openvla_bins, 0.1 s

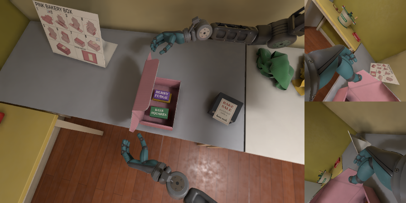R 24 -251 670, -68 73 -3, -65 -59 48, 49, tips 15 15 124, 21 79 125, 4 79 126, -13 79 121. L -78 150 547, -31 -83 46, 89 -43 -17, 48, tips 15 -15 125, 21 -78 125, 4 -78 125, -13 -79 122. Base. Camera 1545, -9 -31 -95

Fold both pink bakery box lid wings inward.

123 134 128 128 128 128 130 128 128 128 128 128 128 128 128 128 128 128 128 128 122 131 128 128 127 128 128 128 128 128 128 128 128 128 128 128 128 128 128 128 128
